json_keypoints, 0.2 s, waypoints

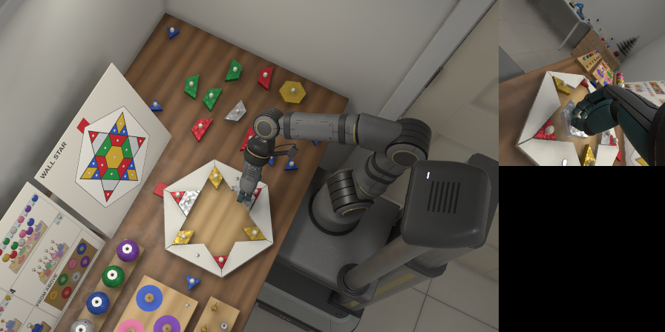R 292 112 72, 0 3 -100, -4 100 3, 4, tips 13 31 104, 20 47 105, 5 48 105. Base. Camera 221 591 1461, 6 -37 -93, -90 -43 11
{"arm": {"points": [291.2, 108.7, 192.4, 292.2, 100.4, 72.1, 291.1, 124.2, 72.8], "thumb": [12.8, 31.2, 103.6], "index": [20.3, 47.1, 105.1], "middle": [4.7, 48.2, 104.6]}, "base": [0.0, 0.0, 0.000]}

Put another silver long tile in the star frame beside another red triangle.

{"arm": {"points": [292.7, 102.6, 179.9, 292.7, 101.7, 59.5, 291.5, 121.6, 61.0], "thumb": [13.8, 40.0, 100.8], "index": [19.2, 43.7, 103.0], "middle": [4.6, 44.2, 102.9]}}
